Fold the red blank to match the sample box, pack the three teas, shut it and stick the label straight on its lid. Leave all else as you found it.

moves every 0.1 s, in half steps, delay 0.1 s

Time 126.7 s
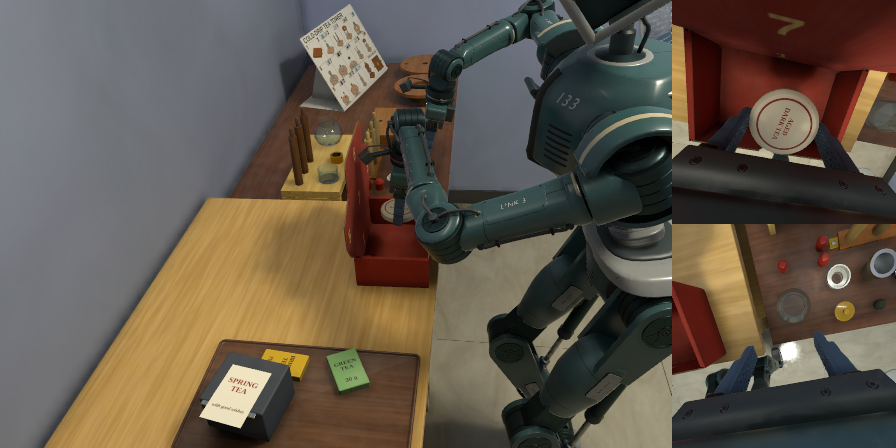C535 R541687596480598504518500598075e615624635 L518693538487599502519501598083e533653463

hold
hold
hold
hold
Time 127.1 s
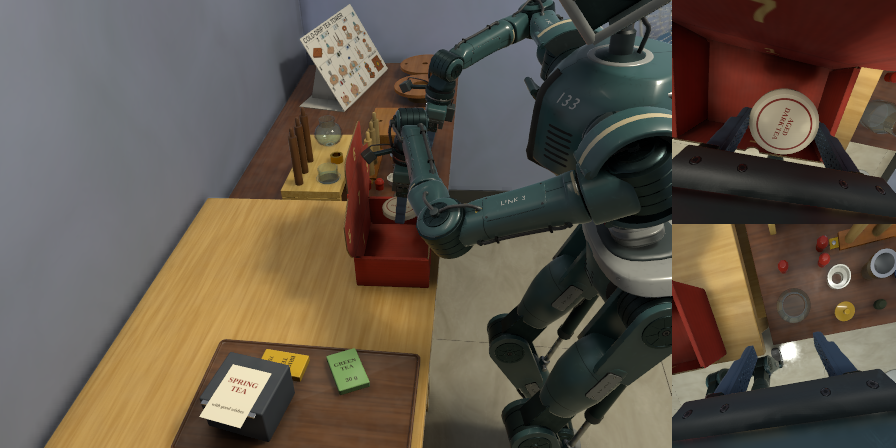C535 R541687596480598504518500598075e615624635 L518693539487599503519500598083e533653463

L498500499
hold
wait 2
L497528501500498500500
L495556502
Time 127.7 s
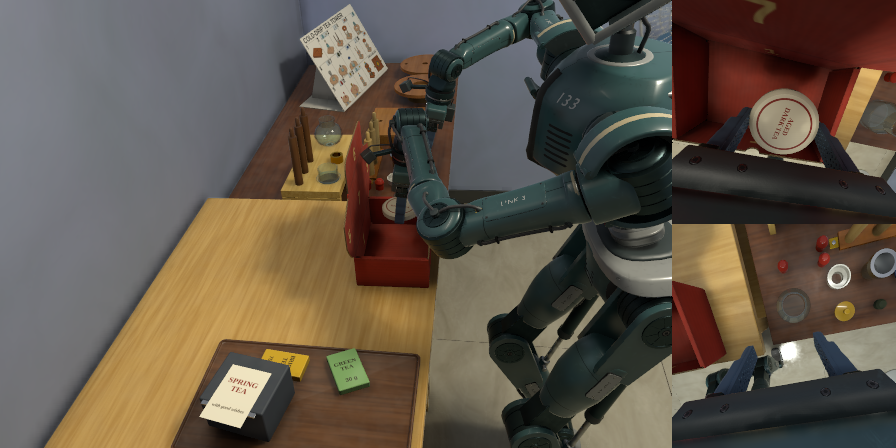C535 R541687596480598504518500598075e615624635 L518694539487599503519500598083e533653463

L496572503
L499572502
L502566501
L500554500e510516498
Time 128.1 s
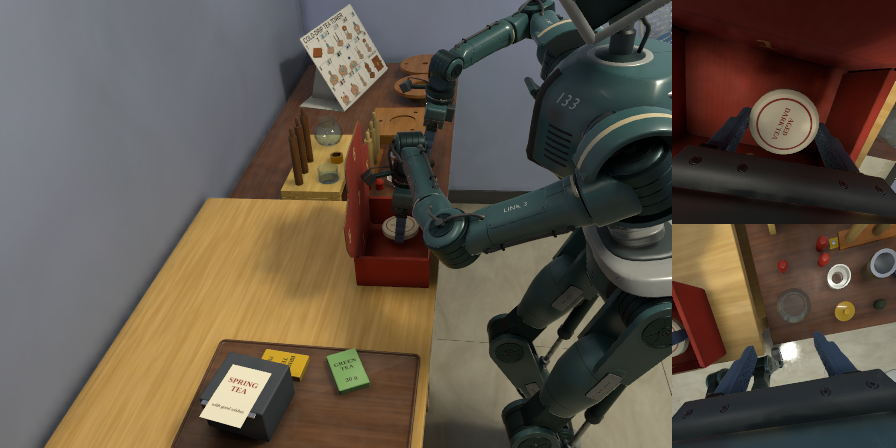C535 R541687596480598504518500598075e615624635 L517710539487599502518500598083e536660463

L500540500e507510499
L500526500502500501507e504506497
L500514500
hold
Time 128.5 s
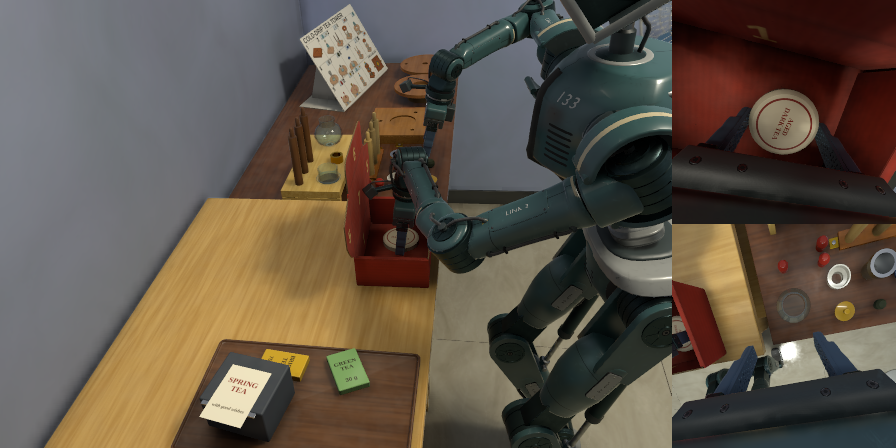C535 R541687596479598504518500598075e615623635 L517716540486599503519499598089e537662463

hold
hold
hold
L500464496
L500420496
